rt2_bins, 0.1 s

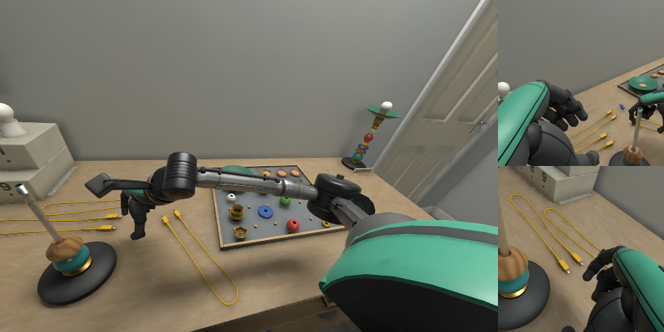R 515 -63 102, 0 36 -93, 100 3 1, 41, tips 15 8 118, 15 85 118, 6 44 74, -10 40 66, -22 39 60. L 563 209 325, -22 -58 -79, -73 63 -26, 39, tips 15 -20 124, 21 -74 125, 4 -74 125, -12 -75 122, -27 -77 109. Base. Head -41 24. Camera 172 -61 475, 58 -60 -55, -64 -76 15

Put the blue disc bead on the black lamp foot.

0 123 111 126 130 128 130 146 128 128 127 128 128 127 128 128 128 128 128 128 128 128 128 128 128 128 128 128 128 151 128 128 128 128 128 128 128 128 128 128 128 128 128 128 128 128 128 128 128 128
